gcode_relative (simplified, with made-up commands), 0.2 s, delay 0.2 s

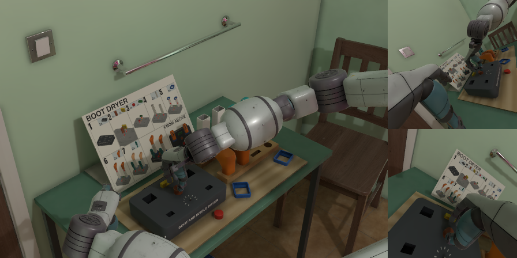R 832 -64 119, 1 -5 -100, 87 -49 3, 31, tips 21 32 153, 30 83 154, 5 84 155. L 867 247 213, 18 -38 -91, -38 82 -42, 119, tips 22 14 152, 30 -130 154, 6 -130 154. Base. Camera 271 1013 1183, 34 -74 -58, -91 -42 0

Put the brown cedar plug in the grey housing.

T1 G91 G1 X24.1 Y-11.8 Z-2.3 A-0.1 B-1.1 C0.0 S30.6
